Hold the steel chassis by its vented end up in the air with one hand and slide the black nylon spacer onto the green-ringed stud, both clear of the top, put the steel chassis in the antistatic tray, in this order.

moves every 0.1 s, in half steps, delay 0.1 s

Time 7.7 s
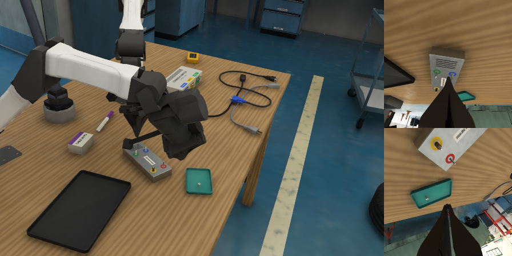C532 R505639432544580540481465592005 L472642462523589462582504557000

R500500500500500500500 L500500500500500500540
L497496500497498497540
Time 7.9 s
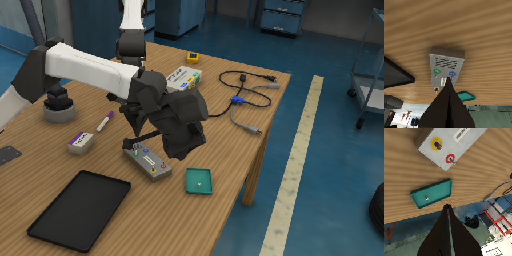C532 R505639432544580540481465592005 L472642462523589461582504557000

L494492500494496498540
L493496502493494496540
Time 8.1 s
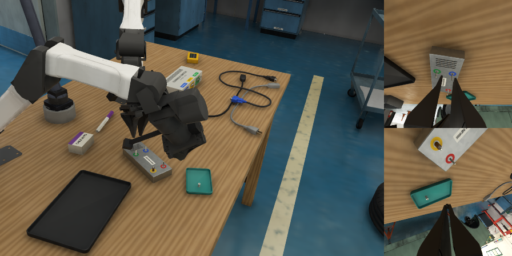C532 R505639432544580540481465592005 L471642462523589461582504557030

L488502505494494495527
L486508504495494493500
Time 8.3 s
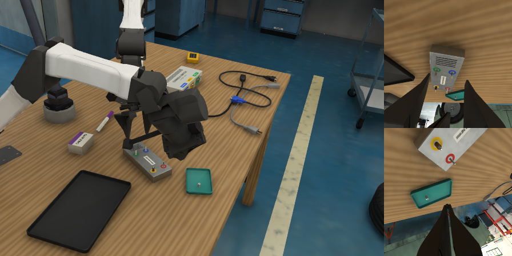C532 R505639432544580540481465592005 L471641462524588460581504559070

L485508502495492493500
L487508502494492495500
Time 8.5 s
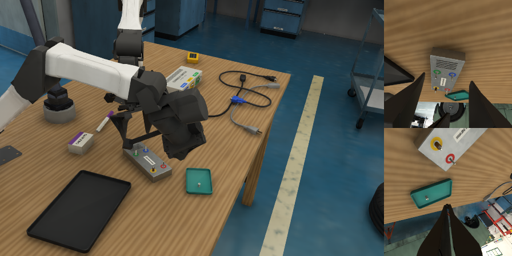C532 R505639432544580540481465592005 L470643463526588460580503560075

L489510501494492495500
L492522501497494495500
